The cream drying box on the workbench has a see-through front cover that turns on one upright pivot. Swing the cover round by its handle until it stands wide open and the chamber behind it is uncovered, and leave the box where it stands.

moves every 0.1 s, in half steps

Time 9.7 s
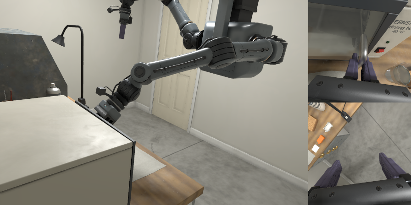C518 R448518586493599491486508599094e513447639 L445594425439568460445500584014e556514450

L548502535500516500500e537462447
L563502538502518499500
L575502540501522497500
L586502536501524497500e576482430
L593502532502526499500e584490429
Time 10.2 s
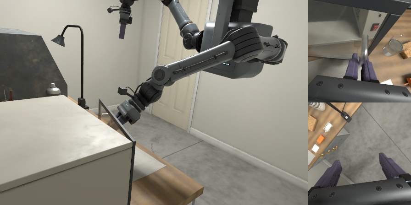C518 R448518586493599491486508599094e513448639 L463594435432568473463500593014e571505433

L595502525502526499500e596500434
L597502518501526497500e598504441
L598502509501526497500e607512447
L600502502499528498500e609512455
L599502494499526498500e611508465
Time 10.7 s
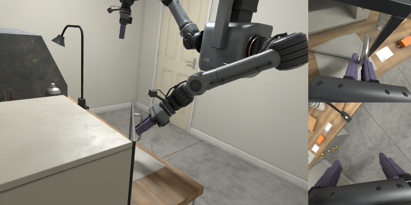C518 R448517586493599491486508599094e513448639 L490594440428569492489500599014e600506417

L599502486499526498500e618514473
L598502478499526498500e621514482
L595502470502526499500e618514492
L593502462502526499500e611510498
L590502455499524498500
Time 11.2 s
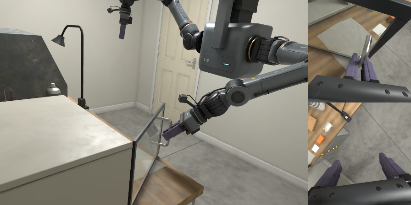C518 R448518586493599491486508599094e513448639 L517594435429569512517499599014e632510413

L586502448497524499500
L582504443499526498500
L579504435499524498500
L575504428499524498500
L569504422499524498500
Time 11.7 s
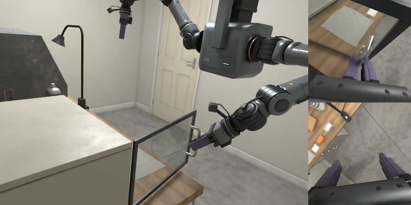C518 R448518586493599491486508599094e513448639 L540594420435569530542500591014e652510417

L562504420497524499500
L553504419497524499500
L545504421497522497500
L533504430497518497500
L523504442499514498500
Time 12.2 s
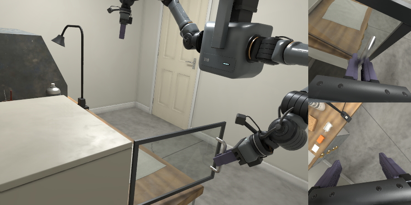C518 R448518586493599491486508599094e513448639 L555594400444570544562500578014e648509416

L514504455499510498500
L508504468497506499500
L500504481
hold
hold
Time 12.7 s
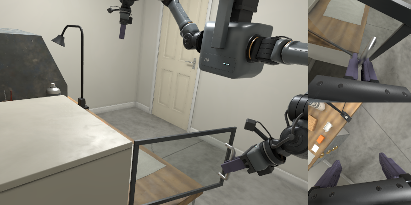C518 R448518586493599491486508599094e513448639 L559594393447570548567500574014e642508415

L495504497
L495504497500498500511
hold
hold
hold
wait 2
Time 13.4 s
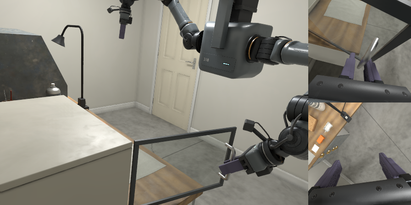C518 R448518586493599491486508599094e513448639 L558594393447570547567500575025e642508415

L501500497500500500504
L508494493
L517488488500500500511
L529482480500496500500
L538476475500494500515
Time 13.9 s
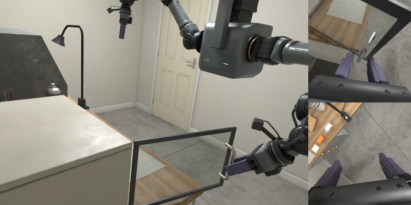C518 R448518586493599491486508599094e513448639 L563591389446570546565500576047e644507415

L549468477499488498500
L555460481500482500511
L554462490500480500500
L544466498502480499506
L530472502502482499500
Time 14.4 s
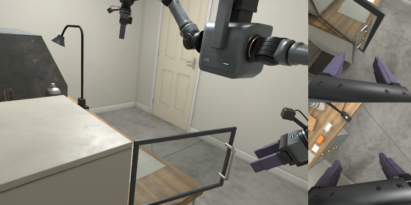C518 R448518586493599491486508599094e513448639 L576581386439571536551500586071e661508421

L523480505500486500500
L512490504500492500500
L504498501
hold
hold
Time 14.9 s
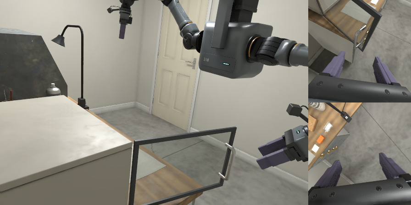C518 R448518586493599491486508599094e513448639 L578579387437571533546500589071e667511424

hold
hold
hold
hold
hold
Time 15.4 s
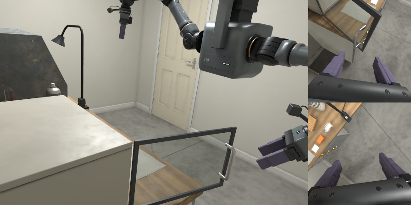C518 R448518586493599491486508599094e513448639 L578579387437571533547500588071e667511424

hold
hold
hold
hold
hold
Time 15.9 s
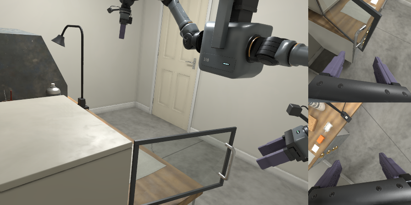C518 R448518586493599491486508599094e513448639 L578579387437571533547500588071e667511424

done
